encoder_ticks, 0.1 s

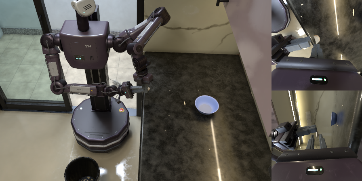R joints 33 -5 -87 87 12 7 -58, 295 378 947, 13 95 28, 4 28 -96, 16. L joints 25 127 -12 141 -72 17 105, 323 398 964, 18 19 -96, 46 85 26, 0. Torso joints 624. Camera 1419 399 2140, -68 -4 -73, -6 100 0
2425,1991,1059,3041,2187,2131,1392,16,2331,3487,1909,3647,1225,2243,3239,0,624

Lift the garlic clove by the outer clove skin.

2427,1957,1060,3007,2185,2132,1392,16,2331,3487,1910,3648,1225,2243,3239,5,624
